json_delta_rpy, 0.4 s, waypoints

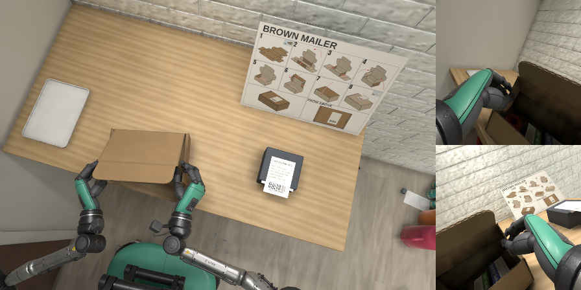R 522 -75 969, 75 54 -37, 65 -70 30, 0, tips 21 41 124, 22 59 127, 4 53 125, -12 46 120, -27 50 110. L 481 147 968, 89 -24 -39, -37 -87 -32, 0, tips 21 -44 123, 21 -61 127, 3 -52 126, -13 -49 122, -27 -51 109. Base. Camera 381 -216 1874, 25 5 -97, 21 -98 0

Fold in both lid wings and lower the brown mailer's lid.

{"right": {"position": {"x": 19.9, "y": -9.9, "z": -9.6}, "rotation": {"roll": -0.3, "pitch": 0.6, "yaw": 1.5}, "thumb": {"thumb_x": -2.3, "thumb_y": 21.0, "thumb_z": -10.2}, "index": {"index_x": -2.2, "index_y": -19.3, "index_z": -7.1}, "middle": {"middle_x": 0.6, "middle_y": -5.9, "middle_z": -3.0}, "ring": {"ring_x": 0.0, "ring_y": -0.2, "ring_z": -0.1}, "little": {"little_x": 0.2, "little_y": 0.8, "little_z": 0.0}}, "left": {"position": {"x": 13.9, "y": -15.7, "z": -5.5}, "rotation": {"roll": 0.1, "pitch": 0.4, "yaw": -1.2}, "thumb": {"thumb_x": 0.0, "thumb_y": -20.2, "thumb_z": -10.0}, "index": {"index_x": -1.3, "index_y": 19.4, "index_z": -7.3}, "middle": {"middle_x": 0.9, "middle_y": 5.2, "middle_z": -3.0}, "ring": {"ring_x": 0.0, "ring_y": 0.1, "ring_z": 0.0}, "little": {"little_x": 0.0, "little_y": -0.2, "little_z": -0.1}}, "base": {"forward": -0.3, "left": 0.2, "turn_left": 0.0}}
